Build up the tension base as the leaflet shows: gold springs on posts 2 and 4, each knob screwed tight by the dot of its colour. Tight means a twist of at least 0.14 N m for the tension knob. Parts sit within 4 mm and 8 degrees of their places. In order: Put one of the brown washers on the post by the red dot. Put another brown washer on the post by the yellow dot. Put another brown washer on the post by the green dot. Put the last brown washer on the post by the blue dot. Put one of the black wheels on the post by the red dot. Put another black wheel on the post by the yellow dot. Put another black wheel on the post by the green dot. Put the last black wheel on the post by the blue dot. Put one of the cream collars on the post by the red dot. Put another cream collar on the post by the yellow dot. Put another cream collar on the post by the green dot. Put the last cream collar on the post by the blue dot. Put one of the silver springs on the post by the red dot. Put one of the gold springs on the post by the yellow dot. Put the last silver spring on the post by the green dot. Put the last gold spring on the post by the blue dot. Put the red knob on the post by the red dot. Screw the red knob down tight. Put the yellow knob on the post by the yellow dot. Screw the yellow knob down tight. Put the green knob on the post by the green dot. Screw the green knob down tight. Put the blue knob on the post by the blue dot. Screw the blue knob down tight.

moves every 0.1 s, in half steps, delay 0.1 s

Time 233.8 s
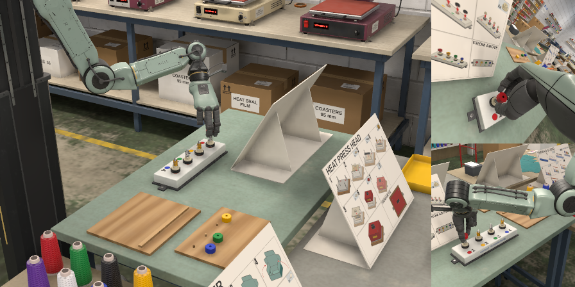C526 R491723737500600500528500404029t519533648i531580650m508581650r487551568e398673733

R499500497501420498500t500499500r500499506
R498500499501424498500i499501500r500499506
R499500497499430497500r500499506
R499500497501436498500r500499505
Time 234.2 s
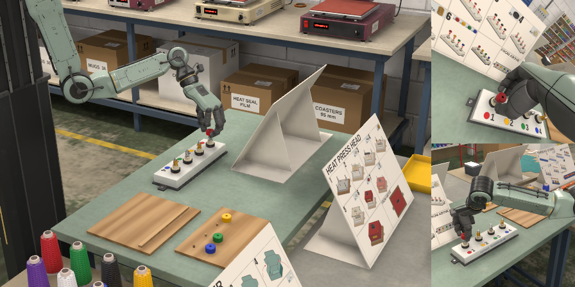C526 R490723736499600500578501437030t519532648i531581650m508582650r487550573e383678726

R498500499501438498500r500499504
R499500497501440498500r500499503
R499502497501442498500
R501500498503444499500
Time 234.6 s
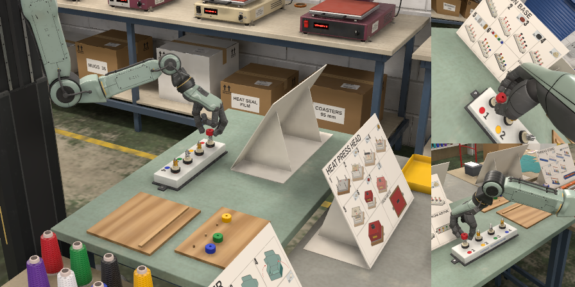C526 R490723736499600499598501481031t519532648i530581650m508582650r487549579e376679722

R499500497502444501500
R501500498500444500500
R501500498501444498500
R501500498502442501500
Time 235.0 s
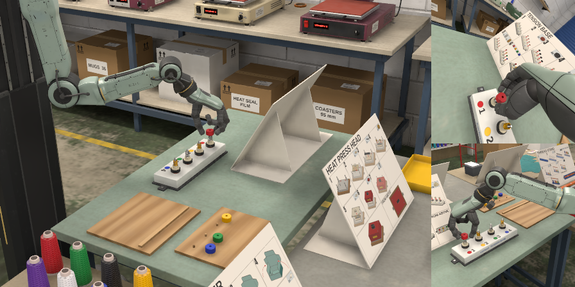C526 R490723736500600499597500524030t519532648i530581650m508582650r487548580e377679720

R501500498502440501500
R501500498500438500500
R501500498499432502500
R501500498501426503500
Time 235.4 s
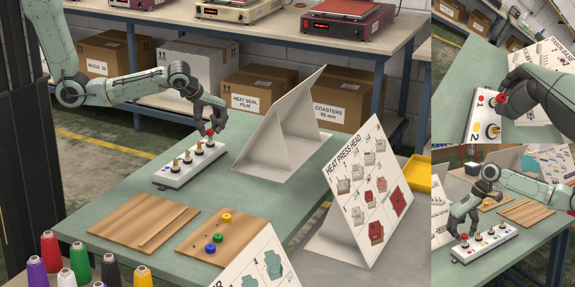C526 R490723735501600500576500565031t519532648i530581650m508582650r487548580e385678719

R503500499501420503500
R503500499499416502500
R503500499499414502500
R501500498501412503500
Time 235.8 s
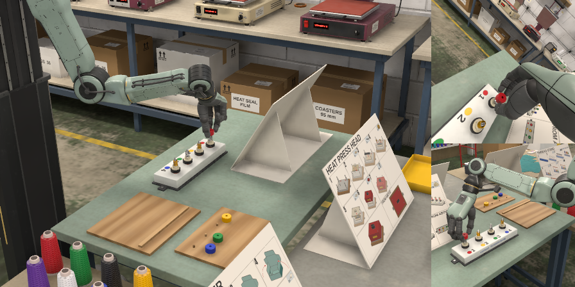C526 R491723735501600499526500597031t519532648i530581650m508582650r487548580e402673715

R500498500501412503500
R502498501499414502500
R502498501498438504500
R499498502498474504500
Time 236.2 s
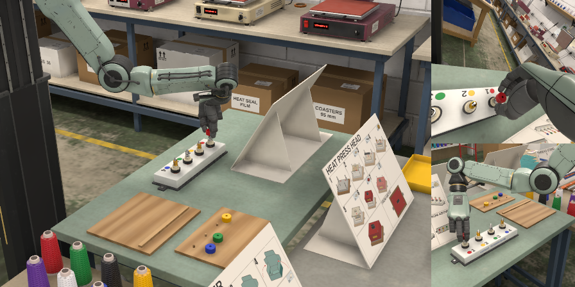C526 R491723735501600501460500592031t519532648i530581650m508582650r487548580e422663715

hold
hold
hold
hold
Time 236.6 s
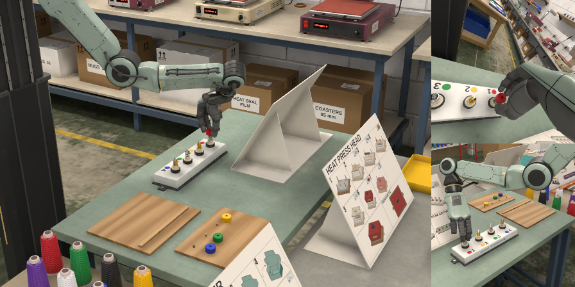C526 R491723735500600500450500586031t519532648i530581650m508582650r487548580e425660716

R502500501500502500500t500501500i500498500m501498500
R500500500t500504500i500496500m501496500
R499500497500504500500i500496500m500496500
Rt500503500i500496500m500495500
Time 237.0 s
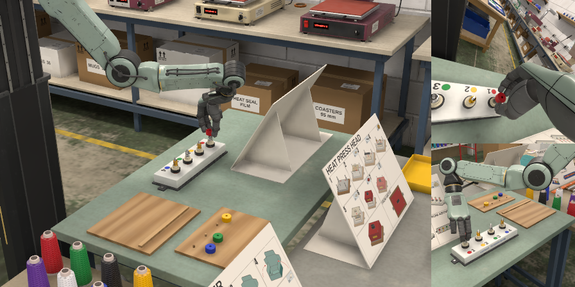C526 R491723736500600500451500587027t519533648i530579650m508580650r487548580e425660716

R500500500500502500500t500503500i500496500m500495500
R500500500500504500500i501500500m500501500
Rt501500500i500499500m500499500
R501500498500508500500t501505499i499497499m500497499r500500498
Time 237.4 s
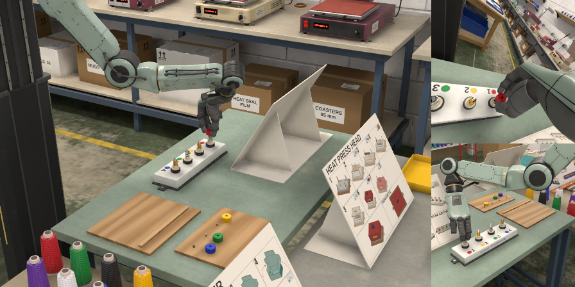C526 R491723735500600500453500588022t519536649i531577650m508576650r487548580e425661716

R498500499500540500500t501509498i499494499m500494498r500500496
R498500499498572499500t500507498i499495499
R498500499500584500500t501507498r500500496
R498500499501588498500t501508498i499495498m499495498r500500497
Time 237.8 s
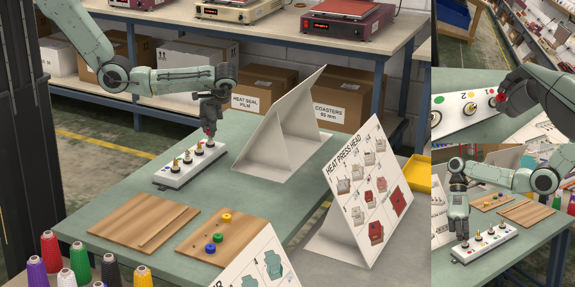C526 R491723735500600499481501598020t519537648i531576650m509576650r487548576e417666715

R498500499501588498500t502510497i499494498m499494498r500500497
R497500501501584498500r500501497
R497500501501580498500r500501497
R497500501500576500500r500501497
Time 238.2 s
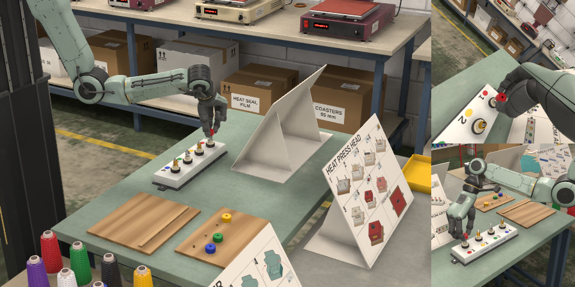C526 R490723735499600500545500589019t519537648i531576650m508575650r487549572e397674716

R497500501498570499500
R497500501499566497500r500501498
R497500501499564497500
R499498502498560499500r500501498
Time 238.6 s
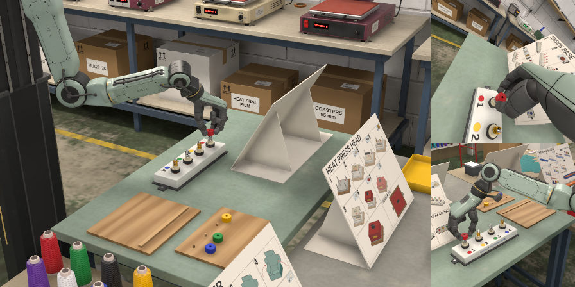C526 R490723735499600500585500553019t519537648i531576650m508576650r487550569e383678719

R499498502500558500500
R499500502501558498500
R499500502498556499500
R499498502498556499500
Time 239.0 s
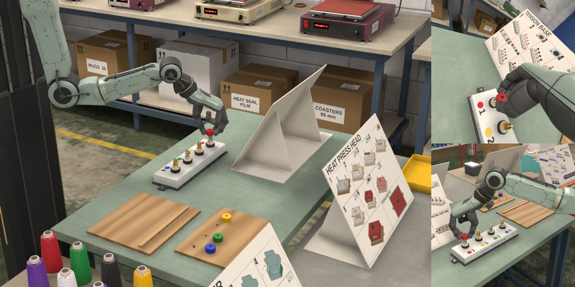C526 R490723736500600501599500510019t519537648i531576650m508575650r487551567e376679721

R499500502500556500500
R499500502500558500500
R499498502497560501500
R499498502499562502500
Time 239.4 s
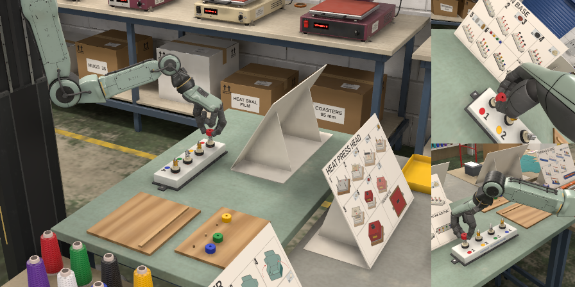C526 R490723736500600501594500467019t519537648i531576650m508575650r487551567e377679722

R501500503499566502500
R501500503499572502500
R501500503499578502500
R501500503499582502500
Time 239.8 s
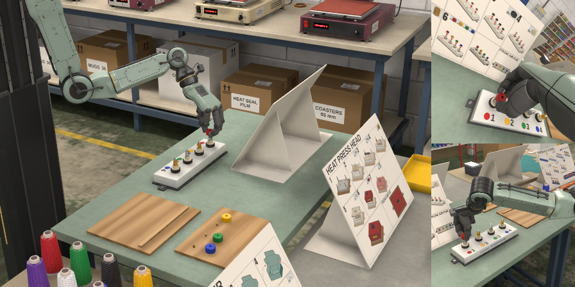C526 R490723736500600501566500425019t519537648i531576650m508575650r487551567e386677727

R501500503499586502500
R502500501501588503500
R502498501501570503500
R502498501501534503500t500509498r499501500
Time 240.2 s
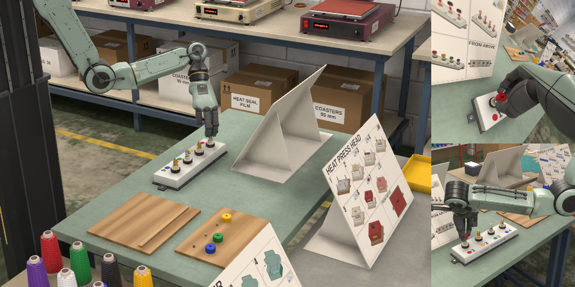C526 R490723736501600500507500400019t519537648i531576650m508575650r487551567e404671735

hold
R499498502
hold
Rt501505499i499497499m500497499
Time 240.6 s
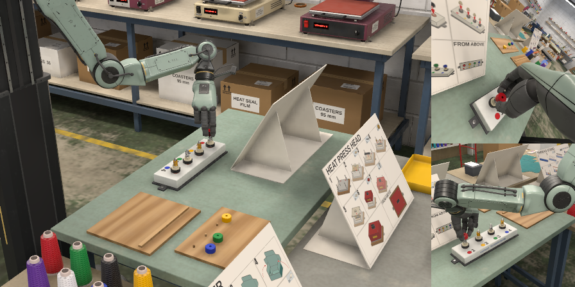C526 R491723736501600500492500400019t519537648i531576650m508575650r486552567e408669736

R499500502t500501500i500499500m500499500
R499500502500498500500t500499500i500501500m500501500
R499500502500496500500
R500500500500496500500t500499500i500501500m500501500
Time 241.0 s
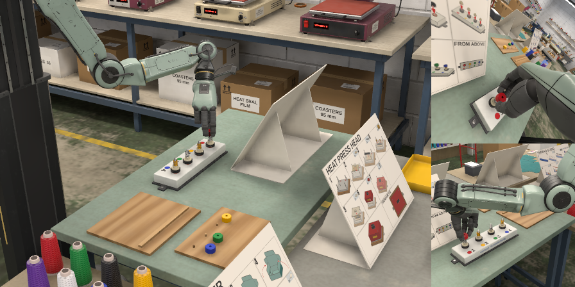C526 R491723736500600500492500400021t519536648i531577650m508577650r486552567e408669736

R500500500500496500500t500498500i500501500
R500500500500482500500t500497500i500503500m500503500
R498502499500450500500
R496500498500424500500m500503499
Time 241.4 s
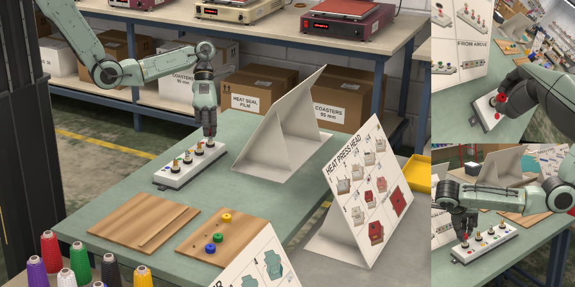C526 R491723736500600500500500400025t518534648i531579650m508579650r486552567e406670736

R496498498500416500500
R496500498501418498500t500499500m500501500r501498505
R498502499501422498500t501498500r501497508
R498500499501426498500r501497508
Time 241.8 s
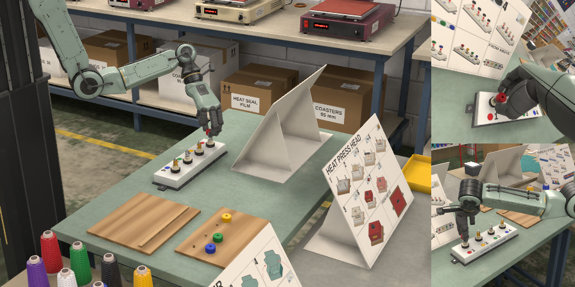C526 R490723736499600500556501417029t518533648i531581650m508581649r486551569e390676729

R499500497499430497500r500499506
R499500497501434498500r500500504
R499500497501438498500r500500503
R499500497501440498500
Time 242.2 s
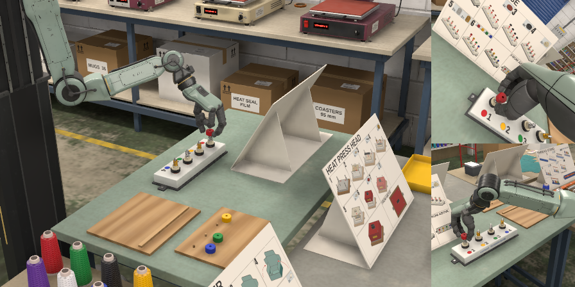C526 R490723736499600500591501459031t519531648i531581650m508581650r487548578e379678723

R499500497501442498500
R501498498503444499500
R501500498503444499500
R501502498501444498500
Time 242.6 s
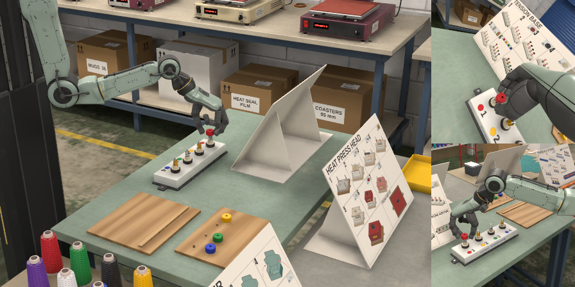C526 R490723736499600500600501502031t519531648i531581650m508581650r487548579e376679721

R501500498500444500500
R501500498500442500500
R501500498502440501500
R501500498502438501500
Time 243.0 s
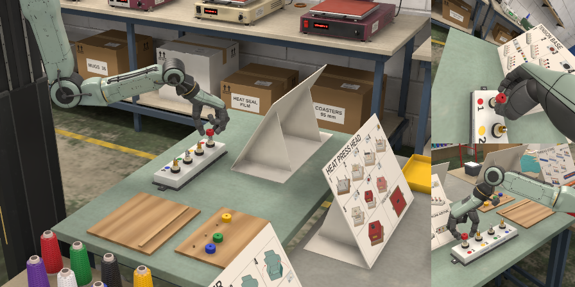C526 R490723736500600499589500545031t519531648i531581650m508581650r487548579e380678720

R501500498499432502500
R501500498499426502500
R503500499501420503500
R503500499501416503500
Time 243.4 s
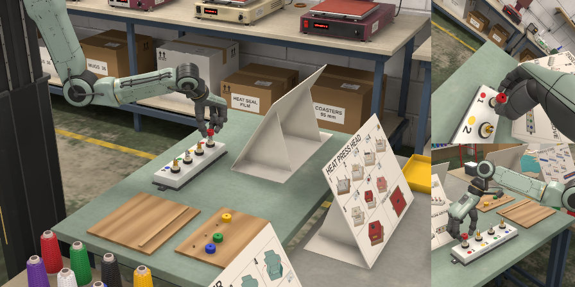C526 R490723735501600499555500584031t519531648i531581650m508581650r487548579e393676717

R503500499501414503500
R501500498499412502500
R501498498499412502500
R502498501499412502500
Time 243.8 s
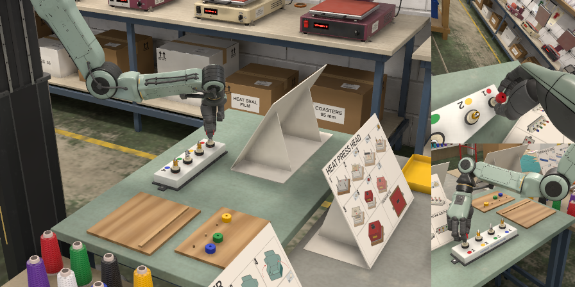C526 R491723735501600500492500600031t519531648i531581650m508581650r487548579e412668715

R501498503498438504500
R499498502498476504500
hold
hold
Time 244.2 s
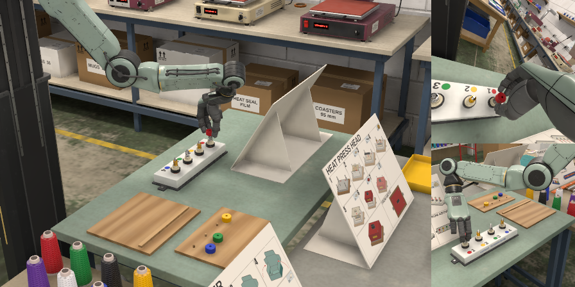C526 R491723736500600500450500587031t519531648i531581650m508581650r487548579e425660716

hold
hold
Rt500501501i500497500m500497500
R500500500500502500500t500503501i500494500m500495500
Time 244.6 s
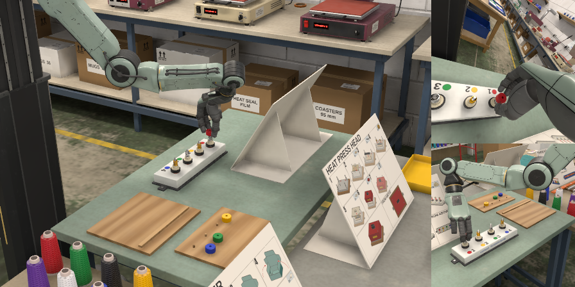C526 R491723735500600500450500587031t519531648i531581650m508581650r487548579e425660716

R500500500500504500500t500504500m500495500
Rt500506500i500494500m500495500
R499500497500502500500t500505500i500499500m500495500
R501500498500504500500t500500499i499498500m500499500
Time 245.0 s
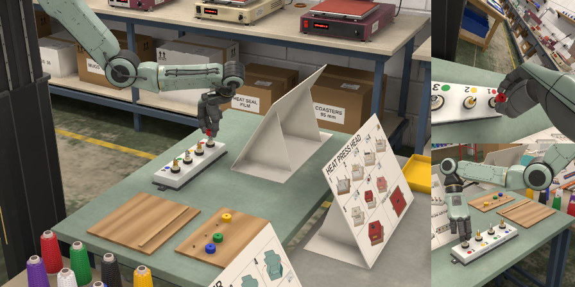C526 R491723736500600500452500588022t519535649i531576651m508576650r487548579e425661716

Rt501504498i499495498m500498498
R501500498500508500500t501509497i499493497m500495497r500500497
R499500497500540500500t501511498i499492498r500500496
R499498497500572500500t501512497i499492498m500494498
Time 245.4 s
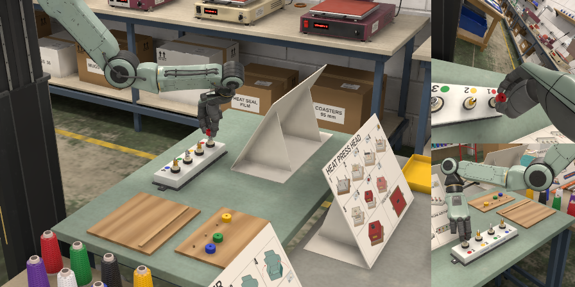C526 R491723735500600500455500589020t519536648i531575650m508575650r487548579e424661716

R498498499501586498500r500500497
R498500499501588498500r500500497
R498500499500586500500r500500497
R498500499500584500500r500501497
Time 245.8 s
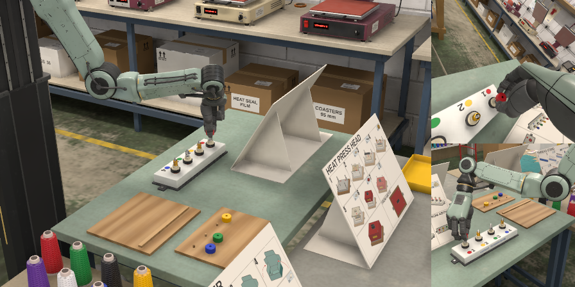C526 R491723735499600500514500599019t519537648i532575650m508575650r487548574e407671715

R497498501499580497500t503510498r500501497
R497498501499576497500
R497498501501572498500r500501497
R497498501501568498500
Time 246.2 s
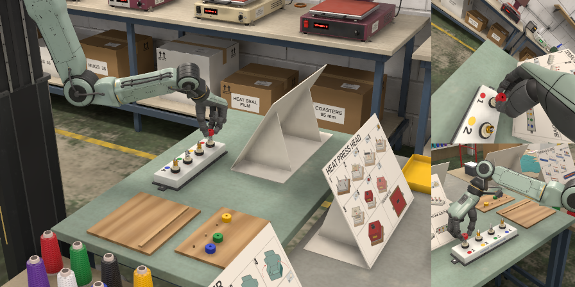C526 R490723735499600500568501573019t519537648i532575650m508575650r487549570e389677718

R497500501499564497500
R497500501498560499500t502511497r499502499
R497498501500558500500
R497498501500558500500
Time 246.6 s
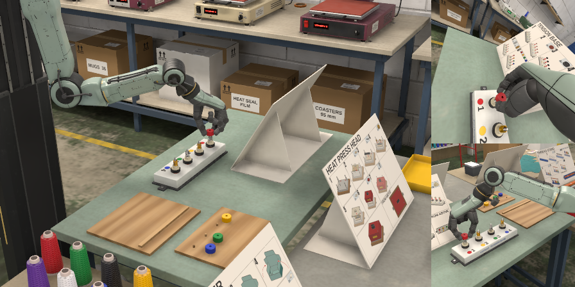C526 R490723735499600500595501532019t519537648i532575650m508575650r487551568e379679720

R499498502498558499500
R499498502498556499500
R498498504499556497500
R498500504500558500500
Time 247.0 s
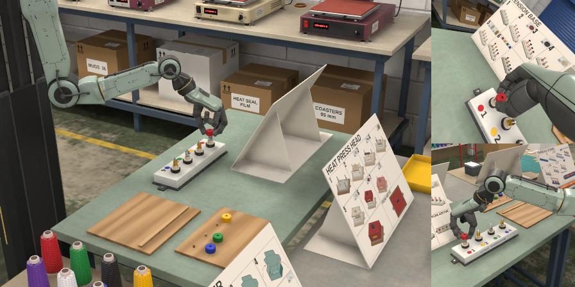C526 R490723736499600500599501489019t519537648i532575650m508575650r486552567e376679721

R499498502500560500500
R499498502500562500500
R499500502499566502500
R501500503499572502500
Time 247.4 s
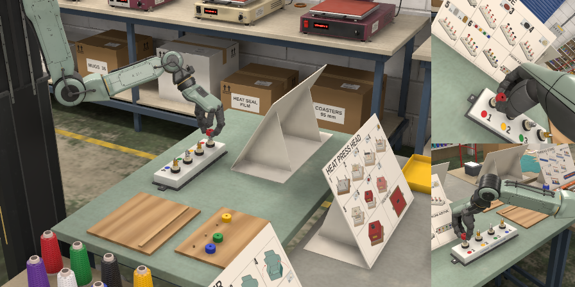C526 R490723736501600501584500446019t519537648i532575650m508575650r486552567e380678724

R501498503499578502500
R501498503499582502500
R501500503499586502500t503511497
R501500503501588503500
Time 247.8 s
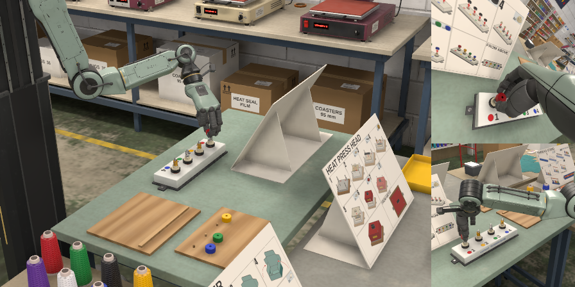C526 R490723736501600501540500408019t519537648i532575650m508575650r486552567e394675731

R501498503501570503500
R502498501501536503500
hold
hold
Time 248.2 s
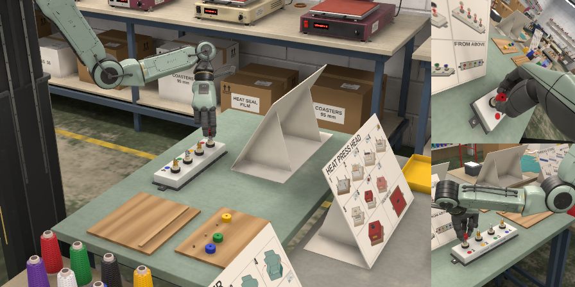C526 R491723736501600500491500400019t519537648i532575650m508575650r486552567e408669736

hold
R501500503499498502500t502506499i499495499m500497499
R501500503499496502500t500501500i500499500m500499500
Rt500499500i500501500m500501500
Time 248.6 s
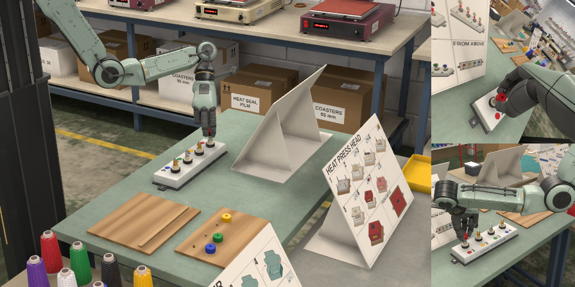C526 R491723736500600500492500400019t519537648i532575650m508575650r486552567e409669736

R499500502501498498500
R499500502501496498500t500499500i500501500m500501500
R500500500500490500500t500499500
R500500500499462502500t500495500i500504500m500504500
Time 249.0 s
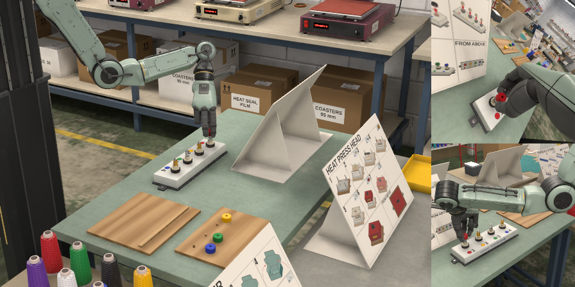C526 R490723736501600500494500400022t519536649i532577651m508577650r486552567e408669736

R498502499500432500500t500496500i499506499m500505499r500498505
R496500498500420500500i499504499m500505499r501497508
R496498498500418500500i499501500m500502500r501497508
R496500498501420498500m500499500r500499506
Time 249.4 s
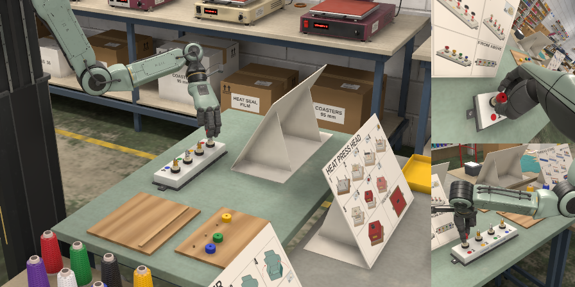C526 R490723736499600500537500407031t519532649i531582650m508582649r486550572e396674732

R499502497501424498500i500499500r500500504
R499502497501428498500r500500503
R498500499501432498500
R498500499501436498500
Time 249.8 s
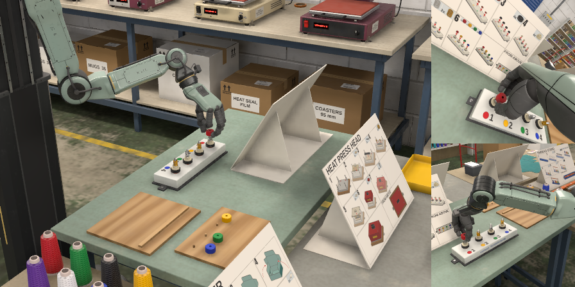C526 R490723736499600500582501443031t519532649i531581650m508581650r487549579e382678725

R499500497501440498500
R499500497501442498500
R501500498503444499500
R501502498503444499500
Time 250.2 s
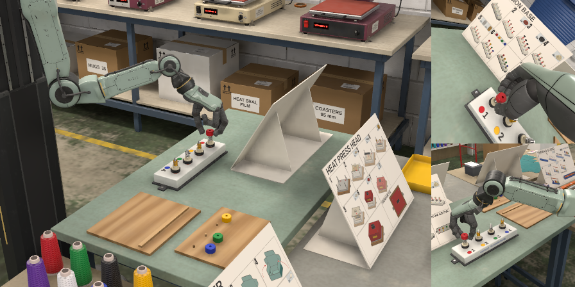C526 R490723736500600499599500487030t519532649i531581650m508581650r487548579e376679722

R499502497500444500500
R499500497500444500500
R501500498502444501500
R501500498502440501500
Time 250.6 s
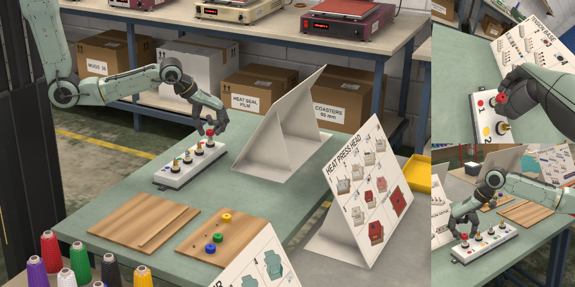C526 R490723736500600499595500530030t519532649i531581650m508581650r487548579e378679720

R501500498502438501500
R502500496500434500500
R501500498499428502500
R501500498501424503500
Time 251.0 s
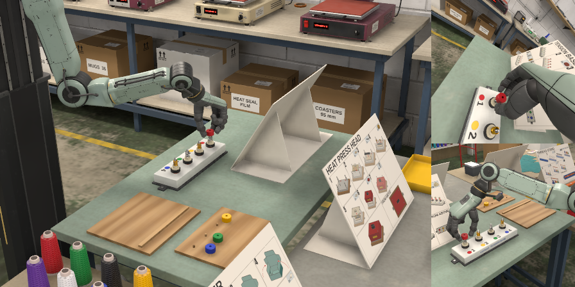C526 R490723735501600500571500571030t519532649i531581650m508581650r487548579e387677718

R503500499501418503500
R503500499499414502500
R503498499499412502500
R502500501499412502500
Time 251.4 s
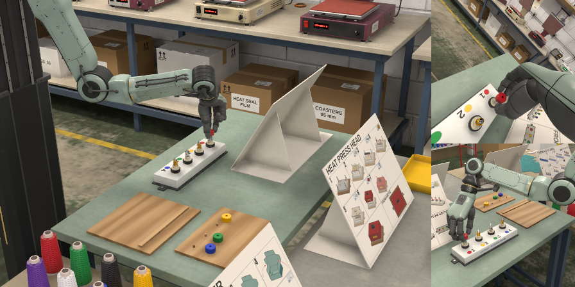C526 R491723735501600500516500599030t519532649i531581650m508581650r487548579e405671715

R502498501498412504500
R500498500498426504500
R500498500498460504500
R497498501499488502500
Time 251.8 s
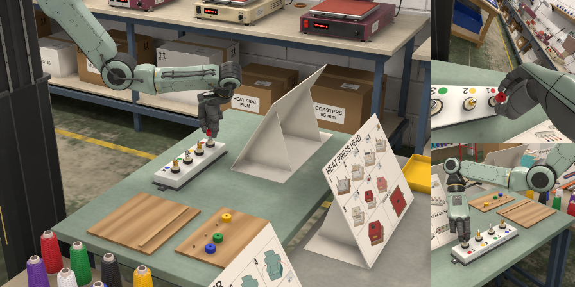C526 R491723735501600500455500589030t519532649i531581650m508581650r487548579e424661716

hold
hold
hold
R502502501499502502500t500501500i500499500
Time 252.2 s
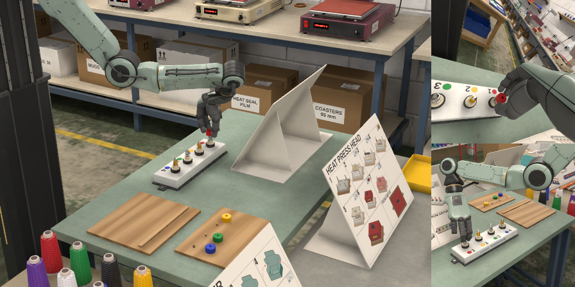C526 R491723735500600500450500586030t519532649i531581650m508581650r487548579e425660716

Rt500504500i500495500m500496500
R500500500500504500500i500495500
Rt500504500i500494500m500496500
R498500499500504500500t500504500i500499500m500496500
